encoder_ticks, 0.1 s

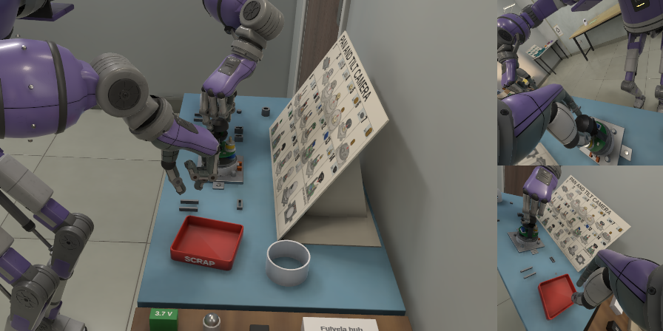R joints 143 67 -114 107 93 -46 5, 540 -241 152, 0 0 -100, 82 57 0, 5, tips 15 32 124, 16 61 125, 7 44 74, -10 40 66. L joints 124 26 -98 73 131 -75 -80, 526 32 123, 1 0 -100, 50 87 0, 22, tips 15 -22 124, 15 -73 125, 6 -44 66, -10 -41 58. Torso joints 354. Base. Camera 721 -887 633, -11 83 -55, 98 17 6
3669,2808,752,3270,3110,1520,2109,5,15,32,124,16,61,125,7,44,74,-10,40,66,3463,2344,930,2879,3537,1195,1132,22,15,-22,124,15,-73,125,6,-44,66,-10,-41,58,354,0,0,2048

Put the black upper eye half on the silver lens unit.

3669,2808,752,3269,3111,1520,2109,5,15,32,124,16,61,125,7,43,73,-10,40,66,3457,2341,932,2873,3539,1189,1125,7,16,-29,123,16,-65,124,6,-45,66,-10,-41,59,354,0,0,2048
